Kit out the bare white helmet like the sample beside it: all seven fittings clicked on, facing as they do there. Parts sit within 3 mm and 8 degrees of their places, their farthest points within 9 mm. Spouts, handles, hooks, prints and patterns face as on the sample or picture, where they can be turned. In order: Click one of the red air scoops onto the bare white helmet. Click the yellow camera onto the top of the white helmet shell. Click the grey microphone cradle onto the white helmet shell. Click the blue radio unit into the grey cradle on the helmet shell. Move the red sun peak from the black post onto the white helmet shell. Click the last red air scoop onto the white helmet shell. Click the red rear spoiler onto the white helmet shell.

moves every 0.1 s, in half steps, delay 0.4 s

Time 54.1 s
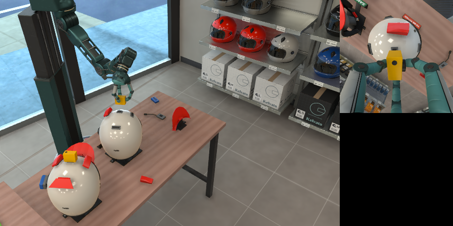C538 R431762621497597477559520578036t500473651i525514651m479512651e400747681

Rt501526487i471476479
Rt501526487i471476479
R500506500t501526487i471476479
R499522496t501526487i471476478
R500536493501498497500t501526487i471476478m519490491
R499536491t501526487i471476478
R498528494t501526487i471476478
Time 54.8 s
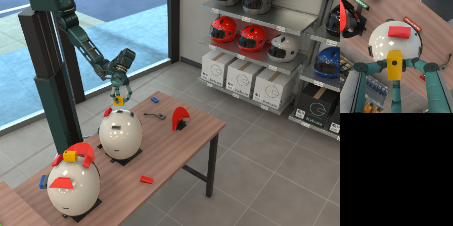C538 R429763621496597477558521579036t500473651i525514651m479512651e399748681

R498516497t501525487i471476479
R499510498t501525487i471476479
R499510498t501526487i471476478
R499508498t501526487i471475478m519490491
Rt501525487i471476478m519490491
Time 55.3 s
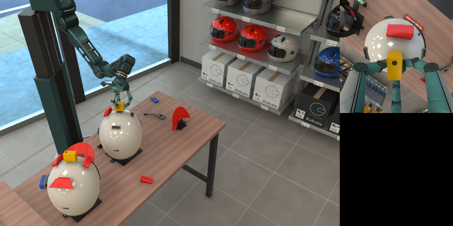C538 R429771619497597478558520579036t500473651i525514651m479512651e396751682

R500504500t501525487i472476479m519490491
Rt501525487i471476478m519490491
Rt501525487i471476478m519490491
R499506498t501526487i471476478m518490491
R498512497501500497500t501526487i472476479
R499520496502500496500t501525487i472476479
R498528494499498496500t501525487i472476479
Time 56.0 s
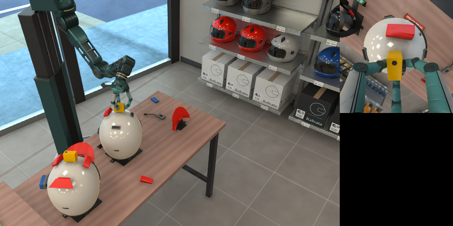C538 R429772619498597477558520579036t500473651i524514651m479512651e396752682

R498536494498498497500t501525488i472476480
R498540494499500498500t500524489i470483484m527485483
R499542491500500500500
hold
hold
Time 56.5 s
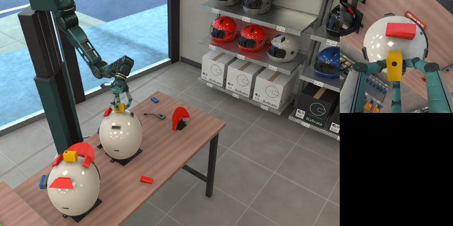C538 R429773619501597475558519579036t500473650i524514649m479512650e395752682

R498524494508500504500
R499508498512502506500
R500500500509502506500
R499494503502500503500
R498494504498500501500
